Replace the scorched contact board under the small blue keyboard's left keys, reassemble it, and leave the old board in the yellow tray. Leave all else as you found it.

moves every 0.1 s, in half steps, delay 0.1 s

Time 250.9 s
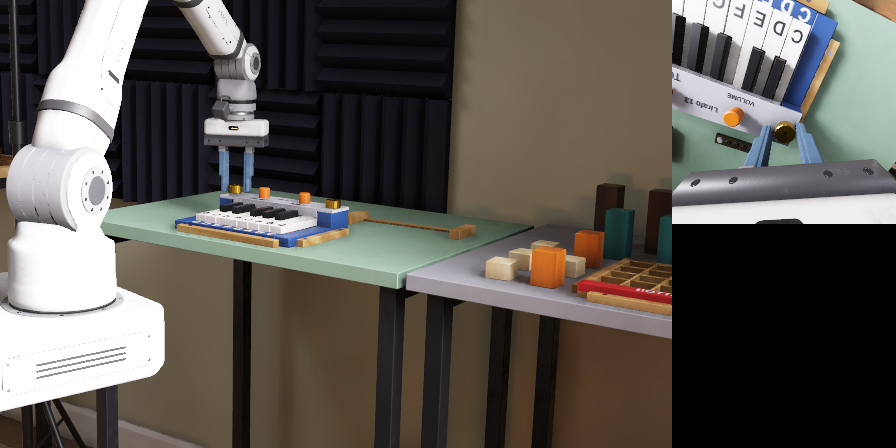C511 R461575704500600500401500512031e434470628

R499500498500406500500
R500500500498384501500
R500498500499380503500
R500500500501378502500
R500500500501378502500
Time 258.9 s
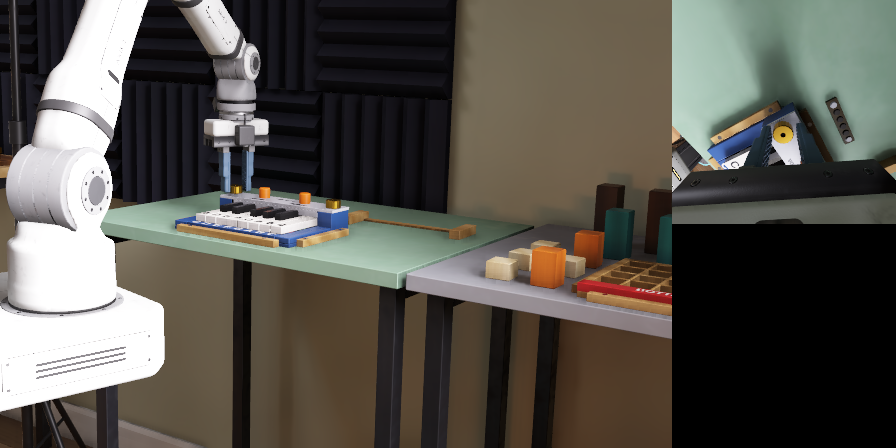C511 R461575704500600500578500563031e434469628

R500500500500380500500
R500500500500378500500
R500498500501378502500
R500498500499380503500
R500500500500380500500
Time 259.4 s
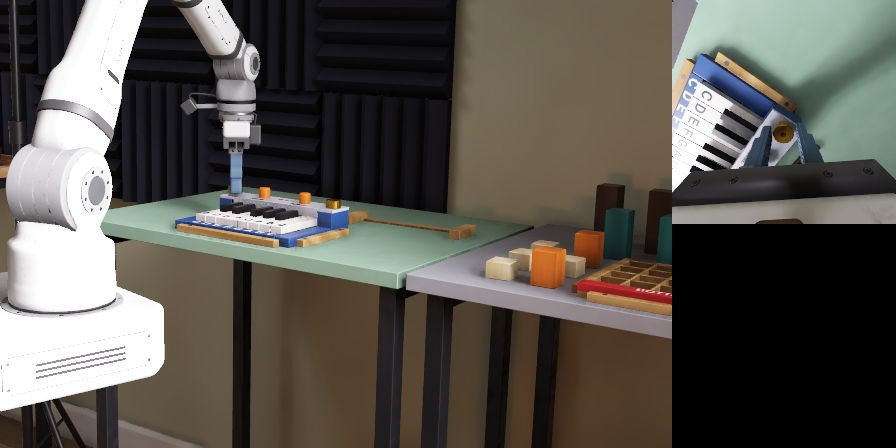C511 R461575704500600501477499597031e434469628

R500500500500388500500
R499498498500428500500
R500500500
hold
hold
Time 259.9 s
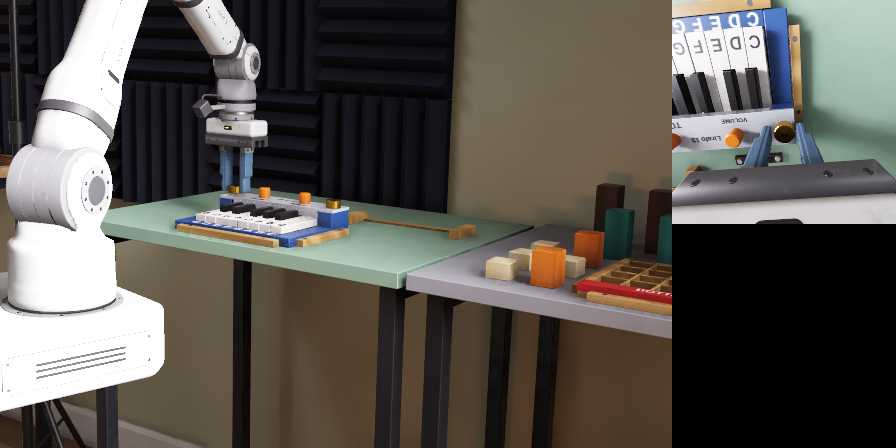C511 R461575704500600500416500554031e434469628

R500500500500550500488
R500500500500600500500
R500500500500618500500
R500498500499620498500
R500498500499622498500
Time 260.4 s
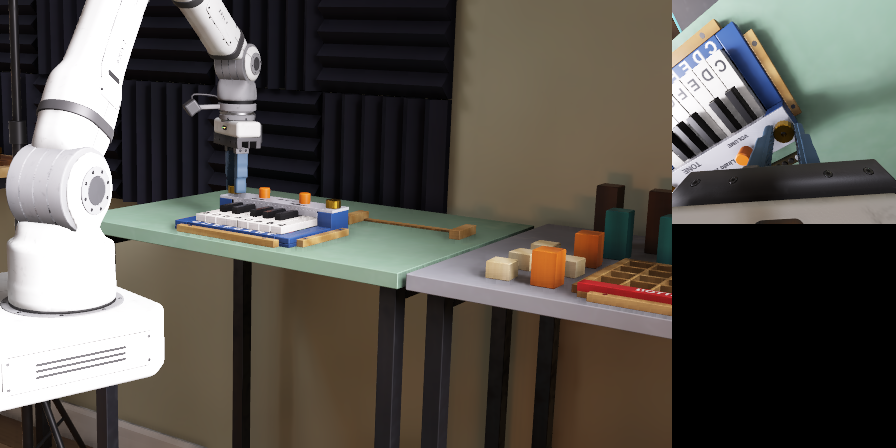C511 R461575704499600500459500591025e434470628

R498498501501622497500
R498498501502620499500
R499500503500620500500
R499500503500620500500
R501500502502622499500
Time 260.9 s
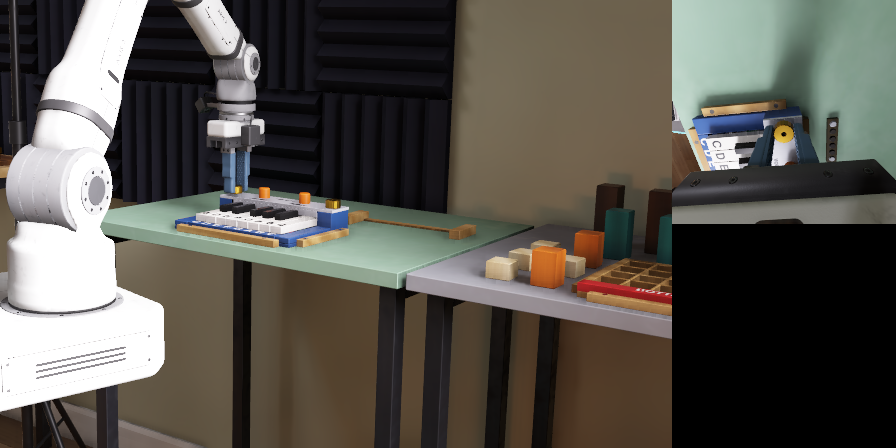C511 R461575704500600500565500576025e434469628

R502500504501622497500
R502498504499620498500
R502500504501620497500
R503500503501622497500
R503500503501622497500
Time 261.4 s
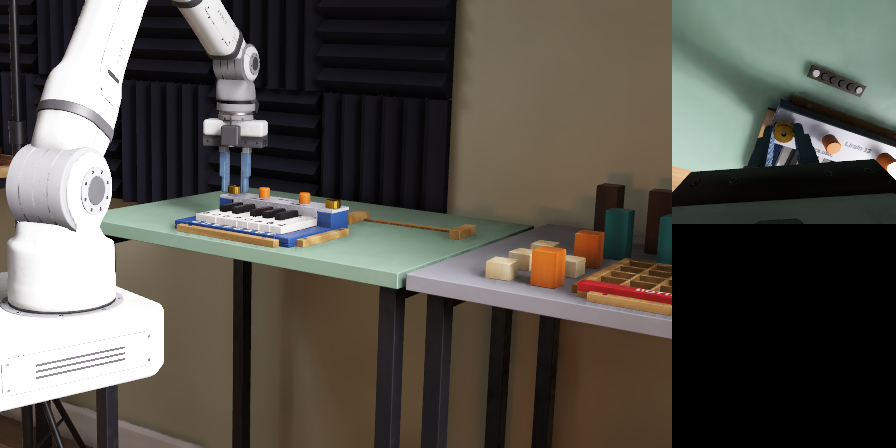C511 R461575704500600499597500475025e434470628

R503500503501620497500
R505500502501620497500
R505500502499622498500
R505500502499622498500
R505500502499620498500
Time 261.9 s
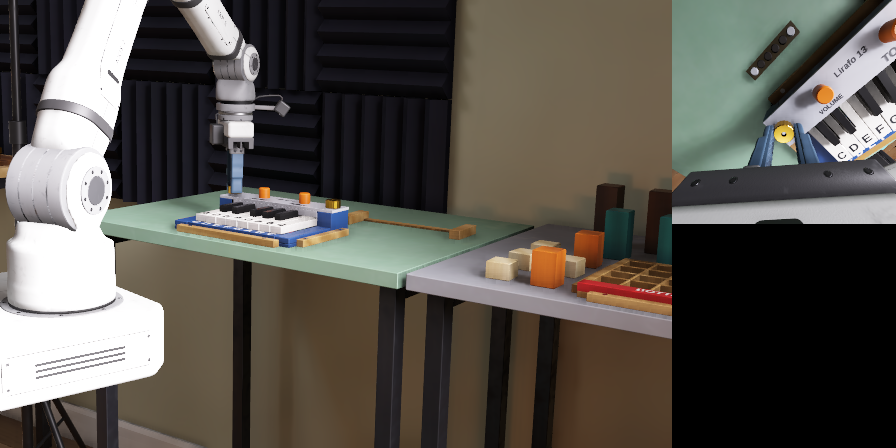C511 R460575704499600500519500402025e434470628

R504500500498620496500
R504500500498622496500
R504500500499622498500
R504500498499620498500
R504500498499620498500
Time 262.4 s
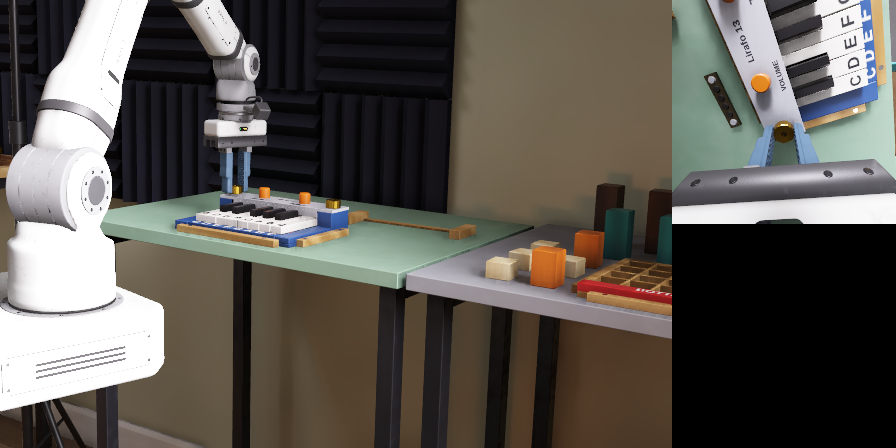C511 R461575704499600500420499440025e434470629

R504500498499612498510
R504500498499572498507
hold
hold
R497498499500492500500
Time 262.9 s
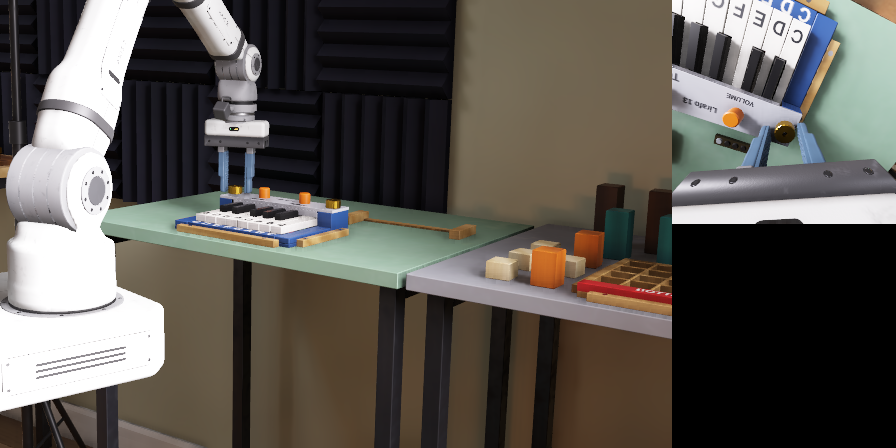C511 R461576704499600500401499512032e434470629

R497498499500450500500
R500500500500406500500
R500500500500384500500
R500500500501380502500
R500498500501378502500
